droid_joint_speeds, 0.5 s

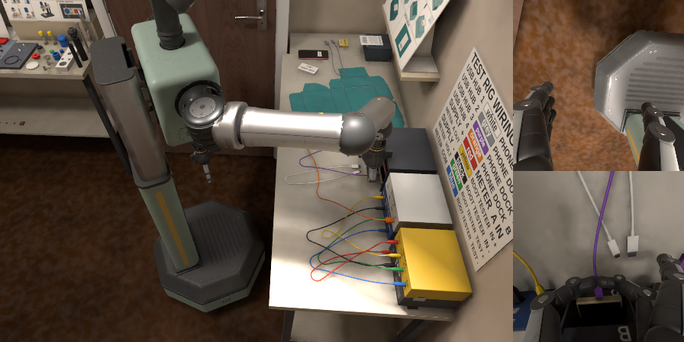R joints 100 38 -124 86 -61 5 74, 592 -294 847, 7 -3 -100, 44 90 0, 0, tips 0 -11 129, 23 88 140, 0 5 131, -23 91 139. L joints 29 41 -128 90 -3 -41 -151, 97 255 470, 0 0 -100, 0 -100 0, 126, tips 0 76 145, 23 -74 147, 0 -74 147, -23 -74 147. Torso joints 731. Base. Camera -42 -901 1891, 21 58 -79, 93 -36 -2

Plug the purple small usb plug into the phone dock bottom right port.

[0.01, -0.02, -0.02, -0.05, 0.03, 0.00, -0.17, 1.00, 0.000, 0.004, -0.002, 0.000, -0.016, 0.009, 0.000, -0.006, -0.004, 0.000, -0.008, 0.006, 0.00, 0.00, 0.00, 0.00, -0.01, 0.00, 0.00, 0.00, 0.000, 0.000, 0.000, 0.000, 0.000, 0.000, 0.000, 0.000, 0.000, 0.000, 0.000, 0.000, 0.000, -0.001, 0.000, -0.001]
